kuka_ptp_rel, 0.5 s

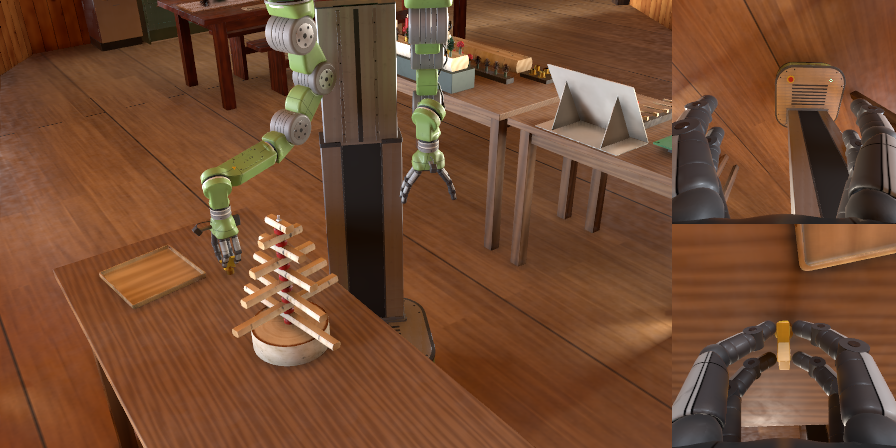R joints 46 -28 58 53 150 100 -105, 311 -438 50, 0 0 -100, -88 -47 0, 15, tips 19 -15 147, 18 16 147, -18 16 147, -18 -16 147. L joints -8 -46 33 124 123 144 -139, 252 172 186, 0 0 -100, 0 -100 0, 126, tips 18 74 147, 18 -74 147, -18 -74 147, -18 74 147. Torso joints 825. Base. Camera 2102 -140 1131, -88 2 -48, 5 100 -6

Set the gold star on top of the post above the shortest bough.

R: GRIP(0.0)
R: SET_thumb({thumb_x 0.1, thumb_y 11.9, thumb_z -5.2})
R: SET_index({index_x 0.0, index_y -16.0, index_z -7.2})
R: SET_middle({middle_x 0.0, middle_y -16.4, middle_z -6.4})
R: SET_ring({ring_x 0.0, ring_y 15.4, ring_z -6.4})
